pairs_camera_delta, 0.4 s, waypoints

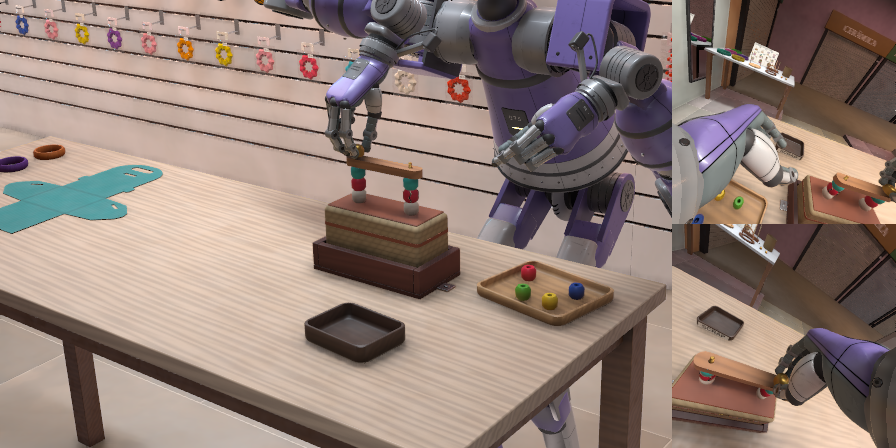R 35 -123 1773, 6 93 37, -80 26 -54, 14, tips 16 33 124, 24 61 125, 6 63 125, -10 40 63. L 244 -103 1631, -75 48 45, 30 -36 88, 22, tips 15 -21 125, 15 -73 125, 6 -44 74, -10 -40 66. Base. Camera 736, -5 -93 -36

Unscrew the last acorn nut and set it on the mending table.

R: position x=-2 y=-1 z=+0 rotation rx=-2.8 ry=-47.4 rz=-19.1 grip=-14 thumb thumb_x=+1 thumb_y=+13 thumb_z=-4 index index_x=-1 index_y=-8 index_z=-2 middle middle_x=+0 middle_y=-7 middle_z=-3 ring ring_x=+0 ring_y=+0 ring_z=-4 | L: position x=+0 y=+0 z=+0 grip=+1 thumb thumb_x=+0 thumb_y=+0 thumb_z=+0 index index_x=+0 index_y=+0 index_z=+0 middle middle_x=+0 middle_y=+0 middle_z=-1 ring ring_x=+0 ring_y=+0 ring_z=+0 | base forward=+0 left=+0 turn_left=+0.0
